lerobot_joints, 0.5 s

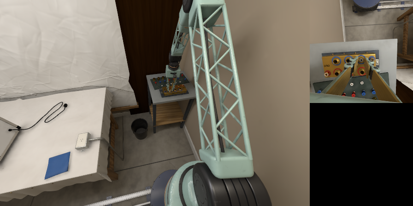R joints 9 54 96 0 30 2, 847 -131 84, 0 0 -100, 20 98 0, 26. Torso joints 254. Camera 55 194 859, 63 -13 -77, -20 -98 0
{"j1.pos": 9.2, "j2.pos": 54.1, "j3.pos": 95.7, "j4.pos": 0.1, "j5.pos": 30.3, "j6.pos": 2.4, "grip.pos": 15, "t1.pos": 253.9}

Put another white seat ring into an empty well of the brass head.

{"j1.pos": 9.0, "j2.pos": 53.6, "j3.pos": 95.4, "j4.pos": 0.1, "j5.pos": 31.1, "j6.pos": 2.5, "grip.pos": 15, "t1.pos": 253.9}
